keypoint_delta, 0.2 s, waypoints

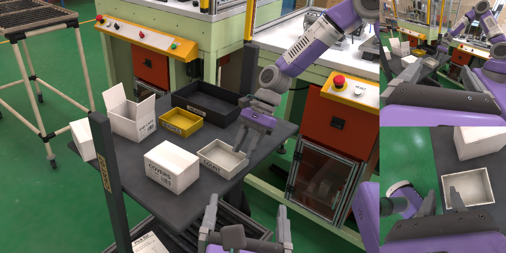R 152 581 725, -39 83 -40, -72 0 69, 36. L 86 387 336, 21 7 97, 98 1 -22, 94. Camera 1475, 0 56 83, 100 1 0

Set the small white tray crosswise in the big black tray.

R499504499 L500500500
